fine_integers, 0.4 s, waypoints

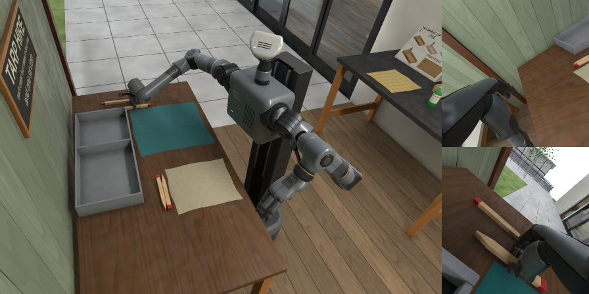R 436 -648 22, 0 0 -100, -18 -98 0, 13, tips 17 31 123, 25 60 125, 6 60 125, -14 60 120. L 341 481 336, 0 0 -100, -100 0 0, 96, tips 17 13 122, 29 -106 123, 6 -107 125, -18 -107 121. Base. Camera 844 854 1129, -42 -59 -69, -85 53 7
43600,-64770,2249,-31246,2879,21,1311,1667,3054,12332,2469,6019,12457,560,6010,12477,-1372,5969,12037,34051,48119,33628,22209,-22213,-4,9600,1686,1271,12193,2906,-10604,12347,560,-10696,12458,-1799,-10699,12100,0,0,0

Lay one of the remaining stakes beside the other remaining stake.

44629,-66141,8791,-31252,3006,127,53,1872,4602,11872,2378,5201,12213,560,5608,12343,-1377,5833,11978,34039,48156,33620,22209,-22214,0,9600,1686,1271,12193,2907,-10604,12347,560,-10696,12457,-1799,-10700,12100,0,0,-1
